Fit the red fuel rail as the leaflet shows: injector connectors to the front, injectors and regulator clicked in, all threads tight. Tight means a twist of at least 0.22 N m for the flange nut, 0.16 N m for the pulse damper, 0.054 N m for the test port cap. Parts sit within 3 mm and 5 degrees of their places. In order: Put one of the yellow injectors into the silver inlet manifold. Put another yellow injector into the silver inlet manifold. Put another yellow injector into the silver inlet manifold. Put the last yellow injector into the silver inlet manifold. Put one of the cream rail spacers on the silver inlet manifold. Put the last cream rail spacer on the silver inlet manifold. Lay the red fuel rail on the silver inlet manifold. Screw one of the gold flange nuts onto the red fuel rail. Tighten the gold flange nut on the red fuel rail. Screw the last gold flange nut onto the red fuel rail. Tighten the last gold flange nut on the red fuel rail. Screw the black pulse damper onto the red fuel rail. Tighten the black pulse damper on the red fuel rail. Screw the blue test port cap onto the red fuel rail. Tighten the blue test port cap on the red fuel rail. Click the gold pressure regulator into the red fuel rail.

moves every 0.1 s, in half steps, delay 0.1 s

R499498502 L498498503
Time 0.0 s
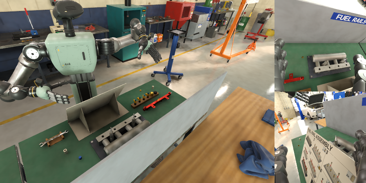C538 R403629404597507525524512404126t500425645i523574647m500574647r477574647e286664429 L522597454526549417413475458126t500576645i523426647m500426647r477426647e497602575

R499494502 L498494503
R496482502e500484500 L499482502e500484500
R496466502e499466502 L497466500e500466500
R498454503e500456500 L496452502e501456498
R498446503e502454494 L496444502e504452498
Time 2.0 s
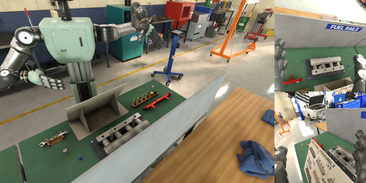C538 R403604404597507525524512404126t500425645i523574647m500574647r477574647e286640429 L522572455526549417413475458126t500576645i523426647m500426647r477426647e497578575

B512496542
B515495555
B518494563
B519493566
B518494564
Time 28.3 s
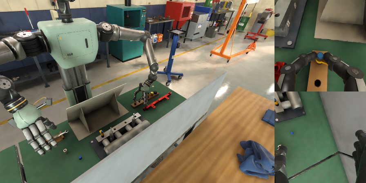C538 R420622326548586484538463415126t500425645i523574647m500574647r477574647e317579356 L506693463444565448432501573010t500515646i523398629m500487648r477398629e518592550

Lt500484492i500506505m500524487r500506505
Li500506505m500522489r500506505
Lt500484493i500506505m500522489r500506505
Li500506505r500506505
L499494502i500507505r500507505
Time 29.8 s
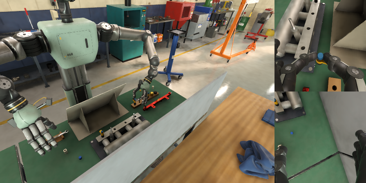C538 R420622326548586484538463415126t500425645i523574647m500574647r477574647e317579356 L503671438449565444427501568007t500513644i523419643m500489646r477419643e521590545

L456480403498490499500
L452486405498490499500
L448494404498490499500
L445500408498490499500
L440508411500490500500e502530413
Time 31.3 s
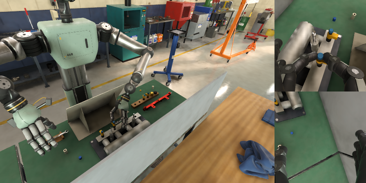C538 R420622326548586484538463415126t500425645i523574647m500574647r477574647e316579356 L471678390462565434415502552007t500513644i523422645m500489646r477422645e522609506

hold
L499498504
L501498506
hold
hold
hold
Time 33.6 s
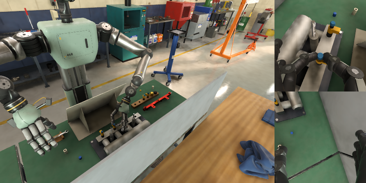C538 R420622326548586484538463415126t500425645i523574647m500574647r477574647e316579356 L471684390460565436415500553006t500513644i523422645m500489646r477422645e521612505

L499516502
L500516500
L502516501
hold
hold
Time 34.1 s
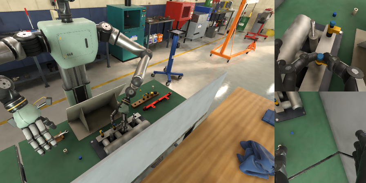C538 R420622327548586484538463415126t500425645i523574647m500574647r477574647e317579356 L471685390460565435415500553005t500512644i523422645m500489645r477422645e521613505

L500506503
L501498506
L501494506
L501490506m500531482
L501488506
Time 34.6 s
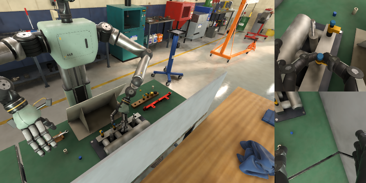C538 R420623326548586484538463415126t500425645i523574647m500574647r477574647e317579356 L471685390460566436415500553006t500512644i523422645m500489645r477422645e521613505

L501488506
hold
hold
L500494503t500489495m500518492e502494494
L500498503t500500499m500501500e502494494
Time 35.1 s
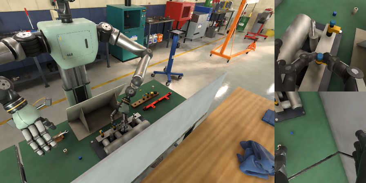C538 R420622326548586484538463415126t500425645i523574647m500574647r477574647e316579356 L471685390460566436415500553006t500512644i523422645m500489646r477422645e521613506

L500498503t500501500m500499500
hold
Lt500501500m500500499
hold
Lt500505500i500498499m500496500r500498499
Lt500507500i500487493m500493500r500487493
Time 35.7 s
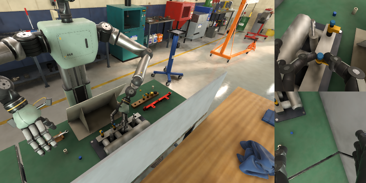C538 R420622326548586484538463415126t500425645i523574647m500574647r477574647e316579356 L471685391460566436415500553012t500515644i523422645m500486646r477422645e521612505

Lt500508500i500484491m500494500r500484490
Lt500504500i500485490m500497500r500484490
Li500488491r500488491
Li500491493r500492494
Li500494495r500494495
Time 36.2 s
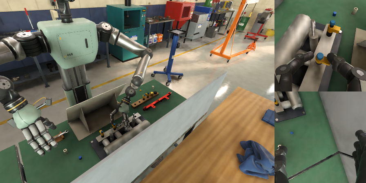C538 R420622326548586484538463415126t500425645i523574647m500574647r477574647e316579356 L471685391460566436415500553024t500522645i523403633m500480646r477403633e521612505

Li500496497
hold
hold
L502480501498502496500t500502500m500498500
L506458499497508490500
L516436499492520473500
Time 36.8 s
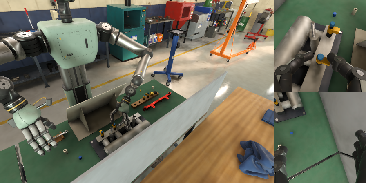C538 R420622326548586484538463415126t500425645i523574647m500574647r477574647e316579356 L472682390461566436416502554026t500523645i523397629m500479646r477398630e521611505

L527424504487534452500
L534426514485546441500
L538430527486554434500e520426499
L541442539488556433500e517428510
L541452546490558434500e511438515
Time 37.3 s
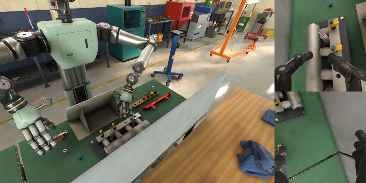C538 R420623326548586484538463415126t500425645i523574647m500574647r477574647e316579356 L480663394472575440455545577028t500524645i523397629m500478646r477398630e527596505

L543460550492560435500e508444520
L542468554496562436500
L542474559501562437500
L541478560502564438500
L539482562505566440500
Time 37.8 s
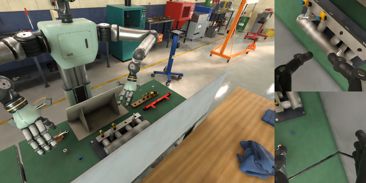C538 R420622326548586484538463415126t500425645i523574647m500574647r477574647e316579356 L492654408489585448535552578028t500524645i523397629m500478646r477398630e529581512

L538486564507566441500
L538490564510566444500
L539494567513568443500
L538498568516568446500e495478531
Re505498496 L536502570520568448500
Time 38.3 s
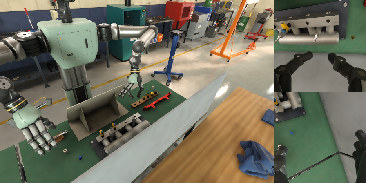C538 R420622326548586484538463415126t500425645i523574647m500574647r477574647e316579356 L504652426507590457592510537028t500524645i523397629m500478646r477398630e528575522

L535506571522570447500
L534508570525570451500
L532514572529568452500
L531518571531568453500
L530522572532568454500
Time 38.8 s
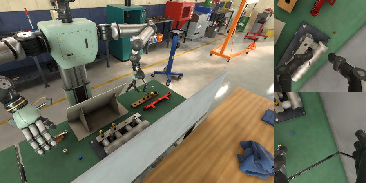C538 R420622326548586484538463415126t500425645i523574647m500574647r477574647e316578356 L514654445526591467588464470028t500524645i523397629m500478646r477398630e526572532

L528526571536568457500
L524532571540568457500
L522540572544568458500
L519548567545564461500
L512558567547564462500
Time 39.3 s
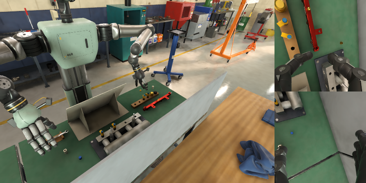C538 R420622326548586484538463415126t500425645i523574647m500574647r477574647e316578356 L522664465544587478532462413028t500524645i523397629m500478646r477398630e524577540

L505566559545558468500e502522494
L499572553544552472500e504526481
L495562538535540478500e507528473
L490548525522526486500
L493524510510512493500
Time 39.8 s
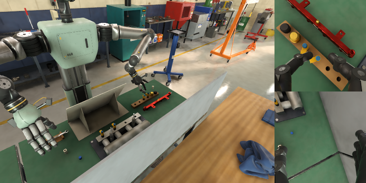C538 R420622326548586484538463415126t500425645i523574647m500574647r477574647e316578356 L522681478558580486481497402028t500524645i523397629m500478646r477398629e524584538

L497506505
hold
hold
hold
hold
L498498499
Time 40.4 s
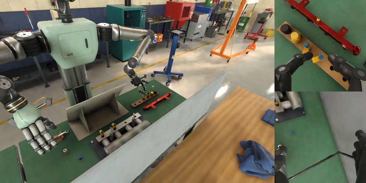C538 R420622326548586484538463415126t500425645i523574647m500574647r477574647e316578356 L522683479559579486478500403028t500524645i523397629m500478646r477398629e525586536

hold
hold
L499500502
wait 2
L498512499
L498526499
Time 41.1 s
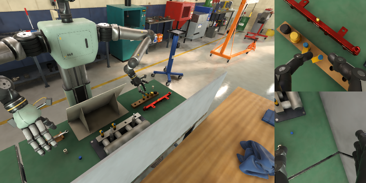C538 R420622326548586484538463415126t500425645i523574647m500574647r477574647e316578356 L522683479559579486478500403028t500524645i523397629m500478646r477398629e525586536

L496530499
L497526500499500502500e494506515
L498522499e493506520
L499518502e494506515
L497512500e496504509
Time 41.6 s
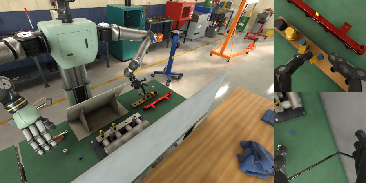C538 R420622326548586484538463415126t500425645i523574647m500574647r477574647e317579356 L522691478559580487478500402028t500524645i523397629m500478646r477398629e524588538

L497508500e497504508
L497504500e498504503
hold
hold
hold
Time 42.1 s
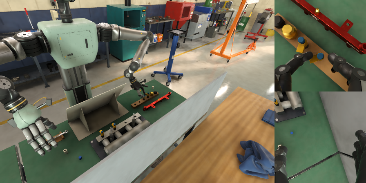C538 R420622326548586484538463415126t500425645i523574647m500574647r477574647e317579356 L522693478559580486478500403028t500524645i523397629m500478646r477398629e523590540

L499498502500502500500t500497500m500503500
L499498502498504499500t500496500m500505500e493490517
Le495492518
Lt500496500m500505500
Lt500496500m500505500
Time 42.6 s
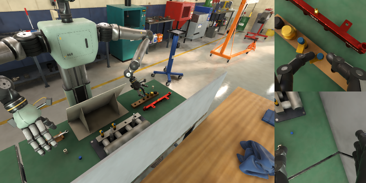C538 R420622326548586484538463415126t500425645i523574647m500574647r477574647e317578356 L522693478559579485476499403020t500521645i523397629m500482646r477398629e522588542

Lt500496500m500505500
Lt500496500m500505500
Lt500496500m500505500
Lt500496500m500501500
Lt500496498i500501501m500508496r500501501
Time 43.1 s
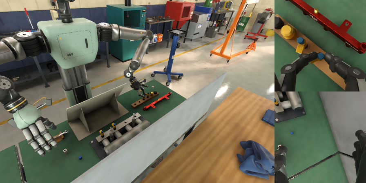C538 R420622326548586484538463415126t500425645i523574647m500574647r477574647e317578356 L522693478559579485476499403011t500516645i523397629m500488647r477398629e522588542

Lt500491496i500504503m500517492r500505504
Lt500486493i500507506m500524487r500506505
Li500506505m500522489r500506505
Lt500486494i500506505m500522489r500506505
Li500506505r500507505
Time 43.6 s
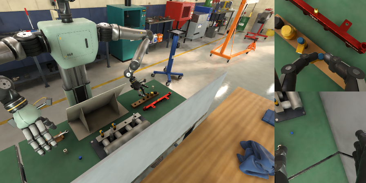C538 R420622326548586484538463415126t500425645i523574647m500574647r477574647e316578356 L522693478559579485476499403007t500514644i523404635m500489646r477404635e522588542

Li500506504r500507504
Lr500507504
L498500503i500504502r500507504
Li500505503r500507504
L499498504i500506503r500507504
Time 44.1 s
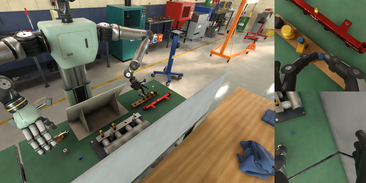C538 R420622326548586484538463415126t500425645i523574647m500574647r477574647e316578356 L522693478559579485476499403007t500514644i523412640m500489646r477415641e522588542

Li500506503r500506503
L499498502
L497490500i500505502r500503501
L498472499
L501458498
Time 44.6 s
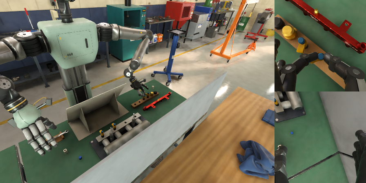C538 R420622326548586484538463415126t500425645i523574647m500574647r477574647e316578356 L522691478559579485476499403007t500514644i523420644m500489646r477422645e522588543

L503450495
L506448492502498501500
L508450489502496501500e522486435
L505456486e526460415
L505458486501496498500e525438410
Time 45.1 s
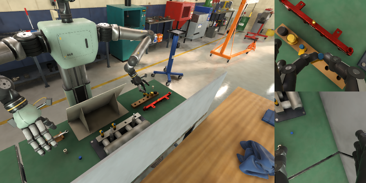C538 R420622326548586484538463415126t500425645i523574647m500574647r477574647e317579356 L522678475558580485477498403007t500514644i523421645m500489646r477423645e525587536

L506458487501494498500e517428414
L504458488e510430426
L500456486503496500500e502436438
L498440469502494501500e493416417
L494422449502490501500e481386399
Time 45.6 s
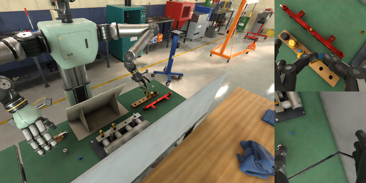C538 R420622326548586484538463415126t500425645i523574647m500574647r477574647e316579356 L523667470558580487480498402007t500514644i523421645m500489646r477423645e528570517

L489414436502488501500e460372391
L480418427502486501500e443372396
L473428417502486501500e431390397
L469442412503486502500e428418405
L464454409500484503500e433446411
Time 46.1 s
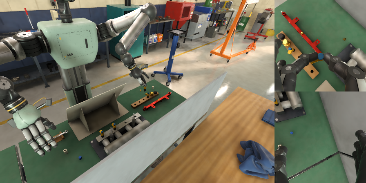C538 R420623326548586484538463415126t500425645i523574647m500574647r477574647e316578356 L518646450558581494492499400007t500514644i523421645m500489646r477423645e516538489

L461466406500484503500e424458410
L458482404500484503500e422476406
L452496405500482500500e425496405
L448512407500482500500e418512401
L447528411500482500500e423530404
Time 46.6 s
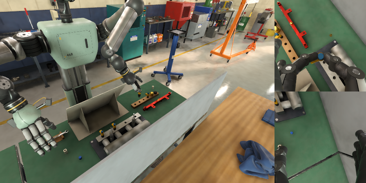C538 R420623326548586484538463415126t500425645i523574647m500574647r477574647e316578356 L506641424557582505508500400007t500514644i523421645m500489646r477423645e495528464

L448544421500484500500
L448562434500484500500
L453578449500486500500
L457588464498488499500
L462592481498490499500
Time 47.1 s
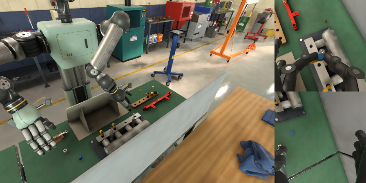C538 R420622326548586484538463415126t500425645i523574647m500574647r477574647e317578356 L492657405556582515524502403007t500514644i523421645m500489646r477423645e478543440

L469588495498492499500
L479574505
L486554510500498500500
L494530508500498500500
hold
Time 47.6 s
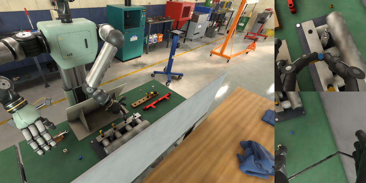C538 R420622326548586484538463415126t500425645i523574647m500574647r477574647e317578356 L485677404555581519530502405007t500514644i523421645m500489646r477423645e471563431

hold
L499498504
hold
hold
L502498504
hold
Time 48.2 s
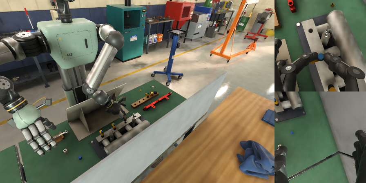C538 R420622326548586484538463415126t500425645i523574647m500574647r477574647e316578356 L485678404555581518530501405007t500514644i523421645m500489646r477423645e471564431

hold
hold
L502504504
L502512504501502498500
L500514503
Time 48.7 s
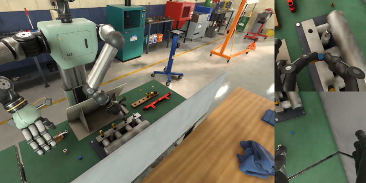C538 R420622326548586484538463415126t500425645i523574647m500574647r477574647e316578356 L486679404556581518530501405007t500514644i523421645m500489646r477423645e471564431

L500512503
L500510503
L499508504
L499506504
hold
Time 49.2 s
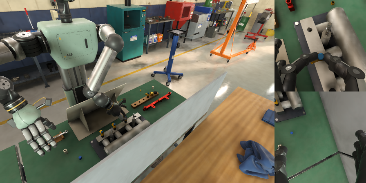C538 R420622326548586484538463415126t500425645i523574647m500574647r477574647e317578356 L486682404556581519529502404007t500514644i523421645m500490646r477423645e470567430

hold
L500500503
hold
hold
L499504504t500483493m500526487
L499510504501502498500t500480490m500530483
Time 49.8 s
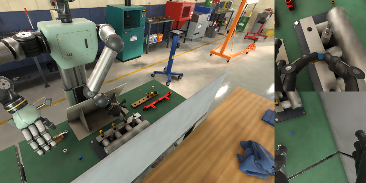C538 R420622326548586484538463415126t500425645i523574647m500574647r477574647e317578356 L486683404556581519529502404007t500514644i523421645m500489646r477423645e470568430

L499512504m500531482e501522498
L501514506t500480490e509522501
L504518505i500501501e509524501
L504520505e509524501
L505522506e509522501
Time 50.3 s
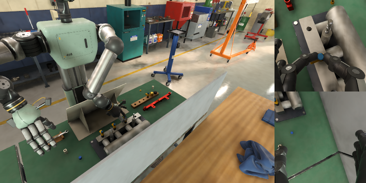C538 R420622326548586484538463415126t500425645i523574647m500574647r477574647e317578356 L486684404558580518528502404006t500514643i523422645m500490645r477423645e471571430

hold
L505522506
hold
L502512504
L499504504
L498498503
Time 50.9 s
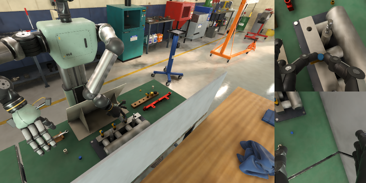C538 R420622326548586484538463415126t500425645i523574647m500574647r477574647e317578356 L486684404558579519528502404006t500514643i523422645m500490645r477423645e471572430

L497492505
L497492505m500532481
hold
hold
hold
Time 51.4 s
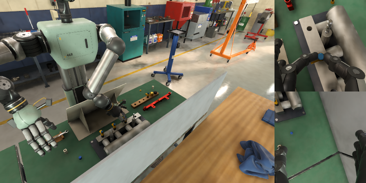C538 R420622326548586484538463415126t500425645i523574647m500574647r477574647e316578356 L485684404557580519528502404007t500514644i523422645m500490646r477423645e472571430

L498494503
hold
Lt500484493m500524487
L499496504t500495498m500509497
L499500504t500501500m500499500
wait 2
Lt500500499m500500499
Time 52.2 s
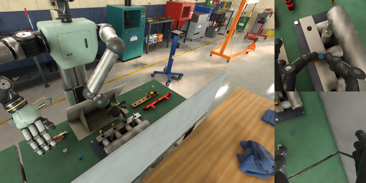C538 R420622326548586484538463415126t500425645i523574647m500574647r477574647e316578356 L485684404557580519528502404011t500517644i523422645m500488646r477423645e472571430

Lt500502500m500497500
Lt500505500i500492496m500492500r500492496
Lt500507500i500486492r500486492
Lt500504500i500485491r500486492
L502492504t500503501i500487491m500497501r500487492
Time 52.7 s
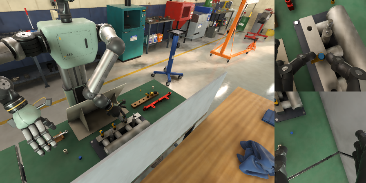C538 R420622326548586484538463415126t500425645i523574647m500574647r477574647e316578356 L485684404557580519528502404021t500521644i523416642m500482646r477416642e472571430

L502476504i500488491m500497501r500491494
L504456505499498502500i500491493r500492494
L512434511495490504500r500493495
L525424520489476505500e534426529
L545426534481456509500i500499499e549416545
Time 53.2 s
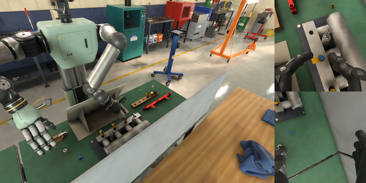C538 R420622326548586484538463415126t500425645i523574647m500574647r477574647e316578356 L486675405555581519531501405028t500524645i523399630m500479647r477400631e476564433

L561434548475440512500i500499499e572418565
L564450558471428514500e593446580
L561468563471422514500e602474591
L557480562474422513500e597490598
L551488563476422513500e589502602
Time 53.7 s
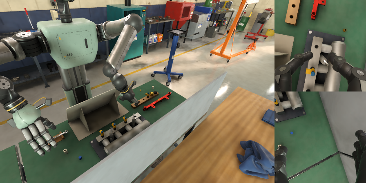C538 R420622326548586484538463415126t500425645i523574647m500574647r477574647e317578356 L501660417533591524578487439028t500524645i523398629m500478647r477398629e497546452

L542492562476420513500e585516609
L537496563478420511500e577526616
L534498563479418512500e565528619
L531500561481418513500
L527500558482420515500
